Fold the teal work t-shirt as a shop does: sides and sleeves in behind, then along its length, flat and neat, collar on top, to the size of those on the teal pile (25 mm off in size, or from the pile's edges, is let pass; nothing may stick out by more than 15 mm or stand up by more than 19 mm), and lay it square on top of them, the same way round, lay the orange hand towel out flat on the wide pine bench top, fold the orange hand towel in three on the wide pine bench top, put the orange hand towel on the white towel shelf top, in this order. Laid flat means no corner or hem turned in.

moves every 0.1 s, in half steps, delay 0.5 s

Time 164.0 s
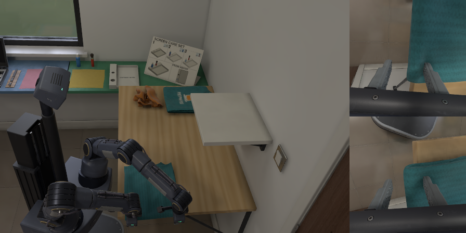C540 R477842464496594534487466593060e420741418 L528841470496594534486466593060e471768498

R492504538512500502500 L492506540512500502500
R491502546 L491500546506500501500
R495500543502500500494 L493498544502500500494
R496494527 L494492525
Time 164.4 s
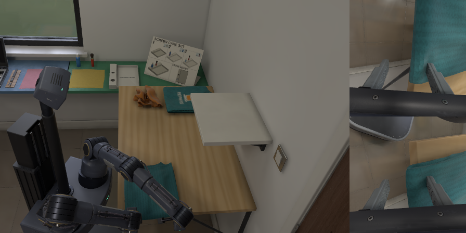C540 R477843465493582557489443581064e423747410 L528843471492582557488443581064e475786490

R495488509500500500482 L497488509500500500482
R497486496 L500486498
R501486492500500500490 L501486494500500500470
R502486489500500498490 L500486490
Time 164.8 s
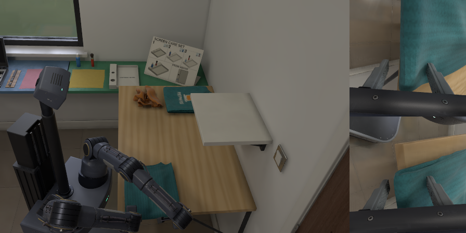C540 R475844473492578562489438577064e426748410 L527844480492578562488438577064e472780491

R501488492500500500490 L498488490500500500461
R499492492500500500490 L499494492
R501498492500500500466 L501500494500500500490
R501502494 L501502494498500500490
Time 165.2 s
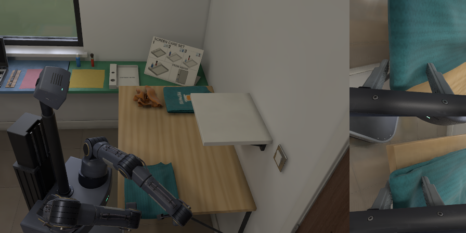C540 R475842473492578562489437577046e424747410 L527842479492578562488438577062e472779491

R499504494500500500490 L499502494498500500490
R499502494498500500492 L499502496500500500493
R499502496498500500493 L499502496500500500493
R500502498500500500494 L500502500500500500493
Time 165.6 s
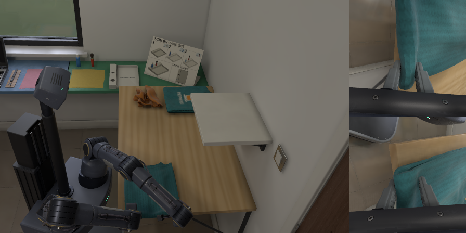C540 R476840471492578562489437577022e423746410 L527840477492578562488437577023e473781491

R498502500500500500495 L498500500
R498502500498500500495 L498500500500500500495
R498502502498500498495 L498500502500500498495
L500500502498500498495
